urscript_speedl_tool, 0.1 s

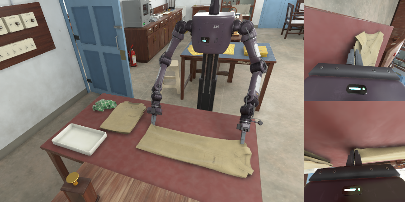R -55 908 1061, -19 74 -64, 94 -5 -34, 2. L 521 902 824, -25 74 -62, -28 -67 -69, 3. Base. Camera 932, -4 55 83, 100 7 0

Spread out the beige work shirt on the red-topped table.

speedl(in_tool([0.000, -0.016, 0.000, 0.00, 0.00, 0.00]), a=5) # right
rq_move(175) # right
speedl(in_tool([-0.001, 0.001, -0.007, 0.00, 0.00, 0.00]), a=5) # left
rq_move(199) # left
set_base([0.000, 0.000, 0.00])
